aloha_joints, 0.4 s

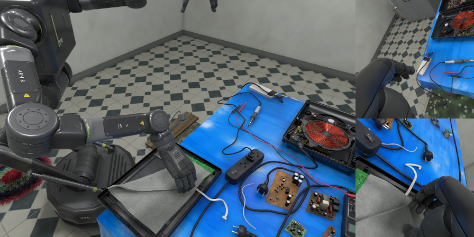R joints 48 63 -67 92 29 -70 92, 491 -467 41, 1 -2 -100, 63 -78 2, 26, tips 15 26 124, 21 67 125, 4 67 125, -13 68 122, -28 70 109. L joints 95 1 -49 66 40 -105 45, 600 -3 447, -1 0 -100, -100 0 1, 96, tips 15 12 123, 21 -106 124, 4 -106 125, -13 -107 122, -28 -104 102. Torso joints 265. Camera 428 -914 667, 8 77 -63, 99 -10 0
[1.657, 0.019, -0.855, 1.160, 0.697, -1.825, 0.785, 1.00, 0.015, 0.012, 0.123, 0.021, -0.106, 0.124, 0.004, -0.106, 0.125, -0.013, -0.107, 0.122, -0.028, -0.104, 0.102, 0.834, 1.106, -1.162, 1.613, 0.504, -1.219, 1.613, 0.28, 0.015, 0.026, 0.124, 0.021, 0.067, 0.125, 0.004, 0.067, 0.125, -0.013, 0.068, 0.122, -0.028, 0.070, 0.109, 0.265]

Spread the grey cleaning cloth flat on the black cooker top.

[1.657, 0.019, -0.855, 1.160, 0.697, -1.825, 0.785, 1.00, 0.015, 0.012, 0.123, 0.021, -0.106, 0.124, 0.004, -0.106, 0.125, -0.013, -0.107, 0.122, -0.028, -0.104, 0.102, 0.820, 1.071, -1.166, 1.581, 0.481, -1.214, 1.633, 0.28, 0.015, 0.026, 0.124, 0.021, 0.067, 0.125, 0.004, 0.067, 0.125, -0.013, 0.068, 0.122, -0.028, 0.070, 0.109, 0.265]
